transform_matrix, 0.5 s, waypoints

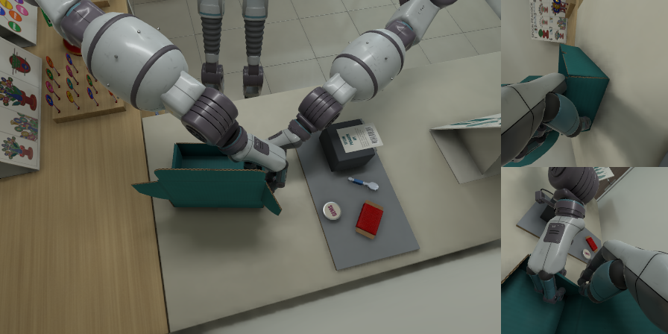R 769 122 934, 27 0 -96, 4 100 1, 0, tips 20 52 152, 30 66 155, 6 64 154. L 743 135 852, 72 -3 -69, 3 100 0, 4, tips 22 -52 151, 30 -77 153, 6 -76 154. Base. Camera 1036 75 1633, -40 2 -92, -4 100 4
right matrix: -0.962 0.041 0.268 0.769 0.041 0.999 -0.004 0.122 -0.268 0.007 -0.963 0.934; gripper: 0.000; thumb: 0.020 0.052 0.152; index: 0.030 0.066 0.155; middle: 0.006 0.064 0.154
left matrix: -0.689 0.033 0.724 0.743 0.021 0.999 -0.025 0.135 -0.724 -0.003 -0.690 0.852; gripper: 0.004; thumb: 0.022 -0.052 0.151; index: 0.030 -0.077 0.153; middle: 0.006 -0.076 0.154
base: 0.000 0.000 0.000

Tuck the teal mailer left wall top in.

right matrix: -0.963 -0.011 0.270 0.770 -0.009 1.000 0.010 0.118 -0.270 0.007 -0.963 0.933; thumb: 0.021 0.053 0.152; index: 0.030 0.065 0.154; middle: 0.006 0.063 0.154
left matrix: -0.690 0.032 0.723 0.743 0.019 0.999 -0.026 0.133 -0.724 -0.004 -0.690 0.852; gripper: 0.000; thumb: 0.024 -0.072 0.143; index: 0.029 -0.065 0.149; middle: 0.006 -0.065 0.150
